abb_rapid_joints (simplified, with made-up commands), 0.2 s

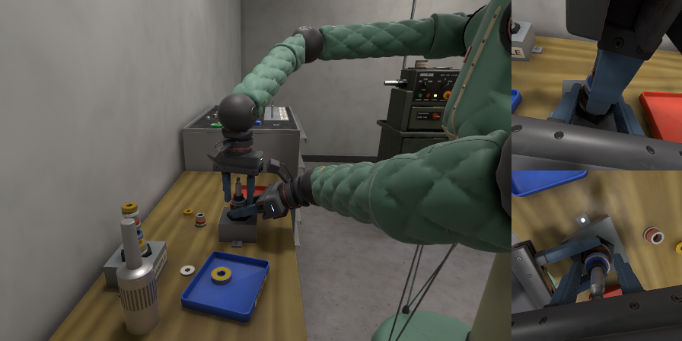R joints 89 -8 -109 80 -88 71 -4, 664 342 99, 0 0 -100, 100 3 0, 47. L joints 52 69 -93 127 -19 -62 101, 661 340 70, 91 3 -41, 3 -100 0, 46. Torso joints 748. Camera 402 959 414, 31 -89 -34, -94 -34 1
T_ROB_R: MoveAbsJ [88.7,-8.1,-109.3,79.6,-88.3,71.0,-4.0], v10, fine, tool0;
T_ROB_R: g_MoveTo 46.9;
T_ROB_L: MoveAbsJ [52.4,69.2,-93.2,127.5,-18.8,-61.7,101.5], v10, fine, tool0;
T_ROB_L: g_MoveTo 46.0;
Set_torso [748.5];

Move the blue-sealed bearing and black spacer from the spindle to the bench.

T_ROB_R: MoveAbsJ [88.7,-8.0,-109.2,79.5,-88.2,71.1,-4.2], v20, fine, tool0;
T_ROB_R: g_MoveTo 6.9;
T_ROB_L: MoveAbsJ [52.5,69.0,-93.5,126.7,-17.0,-60.7,101.0], v40, fine, tool0;
T_ROB_L: g_MoveTo 45.9;
Set_torso [747.3];
